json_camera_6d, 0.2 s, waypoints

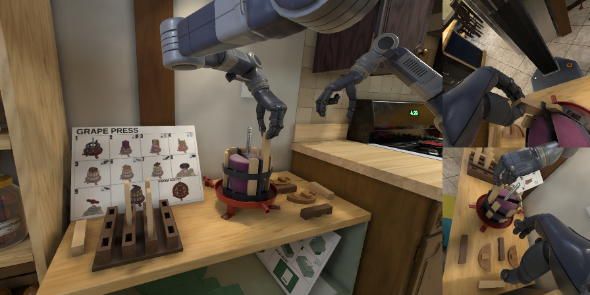R 386 -115 712, -3 97 23, -99 -6 12, 69, tips 15 4 124, 24 89 126, 6 88 125, -10 40 66, -21 39 59. L 143 -42 653, -3 97 24, -60 -21 77, 7, tips 15 -34 124, 24 -56 125, 7 -56 125, -10 -43 56, -22 -42 50. Base. Camera 383, 4 -97 -23
{"right": {"position": [0.386, -0.115, 0.712], "rotation": [-0.130, 0.229, -0.965, -0.991, -0.064, 0.118], "gripper": 0.069, "thumb": [0.015, 0.004, 0.124], "index": [0.024, 0.089, 0.126], "middle": [0.006, 0.088, 0.125], "ring": [-0.010, 0.040, 0.066], "little": [-0.021, 0.039, 0.059]}, "left": {"position": [0.143, -0.042, 0.653], "rotation": [-0.797, 0.124, -0.591, -0.603, -0.206, 0.770], "gripper": 0.007, "thumb": [0.015, -0.034, 0.124], "index": [0.024, -0.056, 0.125], "middle": [0.007, -0.056, 0.125], "ring": [-0.010, -0.043, 0.056], "little": [-0.022, -0.042, 0.050]}, "base": [0.000, 0.000, 0.000]}

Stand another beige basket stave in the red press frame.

{"right": {"position": [0.386, -0.115, 0.712], "rotation": [-0.130, 0.229, -0.965, -0.991, -0.064, 0.118], "gripper": 0.069, "thumb": [0.015, 0.004, 0.124], "index": [0.024, 0.089, 0.126], "middle": [0.006, 0.089, 0.125], "ring": [-0.010, 0.040, 0.066], "little": [-0.021, 0.039, 0.060]}, "left": {"position": [0.142, -0.017, 0.660], "rotation": [-0.797, 0.124, -0.591, -0.603, -0.207, 0.770], "gripper": 0.000, "thumb": [0.017, -0.052, 0.118], "index": [0.022, -0.048, 0.122], "middle": [0.006, -0.047, 0.121], "ring": [-0.010, -0.044, 0.055], "little": [-0.021, -0.042, 0.050]}, "base": [0.000, 0.000, 0.000]}
